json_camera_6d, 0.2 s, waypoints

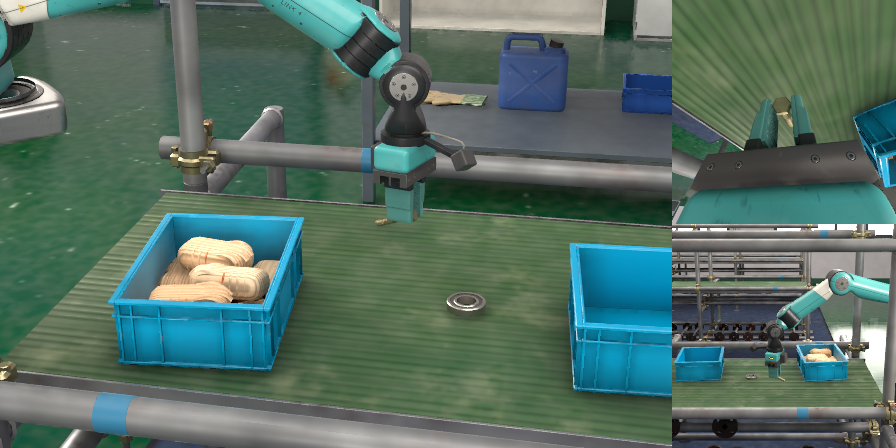R 99 -20 1603, 1 94 35, -50 31 -81, 20. Camera 698, -2 -92 -40
{"arm": {"position": [0.099, -0.020, 1.603], "rotation": [0.864, 0.165, -0.475, -0.503, 0.310, -0.807], "gripper": 0.020}}

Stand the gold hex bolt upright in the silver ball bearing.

{"arm": {"position": [0.117, -0.018, 1.568], "rotation": [0.793, -0.053, -0.606, -0.575, 0.262, -0.775], "gripper": 0.000}}
